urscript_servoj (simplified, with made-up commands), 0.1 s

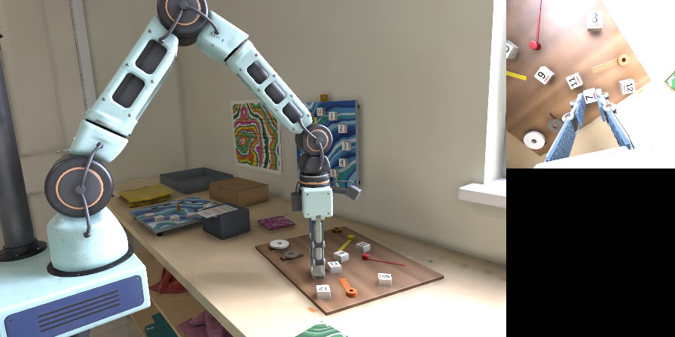R joints 8 31 -13 111 11 39 8, 462 -147 40, 0 0 -100, -59 -81 0, 24. Torso joints 307. Base. Camera -50 -698 404, 54 82 -18, 83 -55 -7
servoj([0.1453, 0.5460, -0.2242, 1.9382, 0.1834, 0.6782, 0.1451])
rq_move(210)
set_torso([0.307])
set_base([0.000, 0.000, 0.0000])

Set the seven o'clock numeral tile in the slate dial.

servoj([0.1324, 0.4999, -0.2368, 1.9309, 0.1675, 0.7308, 0.1599])
rq_move(255)
